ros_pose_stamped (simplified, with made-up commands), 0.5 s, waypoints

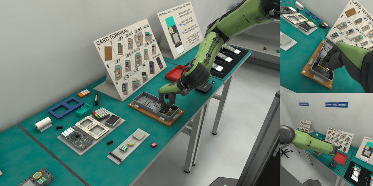R 248 -410 859, 1 -1 -100, 24 -97 1, 0, tips 15 43 124, 24 49 125, 6 50 125, -10 43 56. Base. Camera 783 102 1443, -50 -65 -57, -79 61 0
pose: {position: {x: 0.2477, y: -0.4096, z: 0.8591}, orientation: {x: 0.993, y: 0.121, z: 0.002, w: 0.004}}
gripper: {position: 0.0000}
thumb: {thumb_x: 0.0146, thumb_y: 0.0427, thumb_z: 0.1237}
index: {index_x: 0.0236, index_y: 0.0490, index_z: 0.1250}
middle: {middle_x: 0.0057, middle_y: 0.0496, middle_z: 0.1247}
ring: {ring_x: -0.0098, ring_y: 0.0429, ring_z: 0.0557}
base: {forward: 0.0000, left: 0.0000, turn_left: 0.000}

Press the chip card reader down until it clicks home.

pose: {position: {x: 0.2452, y: -0.4045, z: 0.8567}, orientation: {x: 0.993, y: 0.122, z: -0.002, w: -0.002}}
thumb: {thumb_x: 0.0160, thumb_y: 0.0528, thumb_z: 0.1202}
index: {index_x: 0.0219, index_y: 0.0454, index_z: 0.1237}
middle: {middle_x: 0.0057, middle_y: 0.0454, middle_z: 0.1230}
ring: {ring_x: -0.0098, ring_y: 0.0421, ring_z: 0.0564}
